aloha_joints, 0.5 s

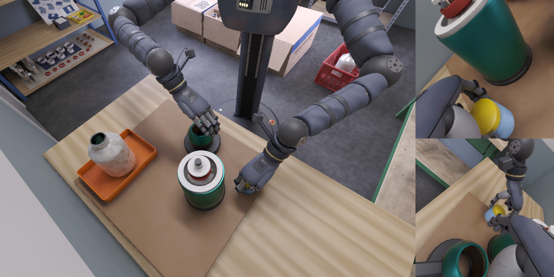R joints 70 38 -74 98 86 -59 -19, 526 -59 157, 0 0 -100, 28 96 0, 96, tips 15 -20 118, 21 114 120, 4 114 121, -13 115 117, -28 111 98. L joints 61 36 -74 80 61 -48 11, 639 143 63, 0 0 -100, -83 55 0, 52, tips 15 -13 124, 24 -80 125, 6 -81 125, -10 -40 62, -21 -39 56. Torso joints 699. Base. Camera 901 138 701, -49 -23 -84, -35 94 -6
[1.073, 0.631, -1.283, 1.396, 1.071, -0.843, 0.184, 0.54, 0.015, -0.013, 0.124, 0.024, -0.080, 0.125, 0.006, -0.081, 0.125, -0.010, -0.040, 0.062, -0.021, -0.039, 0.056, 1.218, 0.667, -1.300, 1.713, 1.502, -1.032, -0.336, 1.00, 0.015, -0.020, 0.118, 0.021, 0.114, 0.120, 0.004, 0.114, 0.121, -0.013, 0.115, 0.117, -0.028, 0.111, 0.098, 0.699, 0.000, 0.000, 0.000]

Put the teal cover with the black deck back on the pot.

[1.189, 0.669, -1.255, 1.489, 1.138, -0.977, 0.217, 0.39, 0.016, -0.025, 0.123, 0.023, -0.074, 0.125, 0.006, -0.076, 0.125, -0.010, -0.041, 0.057, -0.021, -0.040, 0.052, 1.216, 0.666, -1.301, 1.712, 1.502, -1.030, -0.338, 1.00, 0.015, -0.020, 0.119, 0.021, 0.114, 0.120, 0.004, 0.114, 0.121, -0.013, 0.115, 0.117, -0.028, 0.112, 0.096, 0.700, 0.000, 0.000, 0.000]
